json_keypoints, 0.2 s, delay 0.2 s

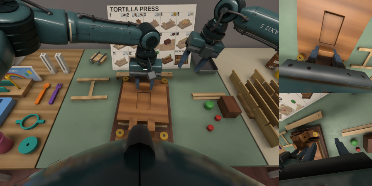R 523 -192 155, 3 25 -97, -7 -97 -25, 60. L 477 -20 91, -2 1 -100, 7 100 1, 42. Base. Head 0 51. Camera 106 0 503, 63 0 -78, 0 -100 0
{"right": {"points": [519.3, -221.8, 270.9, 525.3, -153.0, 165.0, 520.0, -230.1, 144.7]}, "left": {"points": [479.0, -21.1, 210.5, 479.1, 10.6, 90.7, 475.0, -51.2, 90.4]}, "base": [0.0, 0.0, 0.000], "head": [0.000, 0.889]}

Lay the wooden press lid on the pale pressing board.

{"right": {"points": [519.1, -221.8, 271.1, 525.1, -153.0, 165.1, 519.8, -230.0, 144.9]}, "left": {"points": [479.2, -21.4, 201.6, 478.1, 5.3, 81.8, 474.5, -46.4, 81.5]}, "base": [0.0, -0.1, 0.000]}
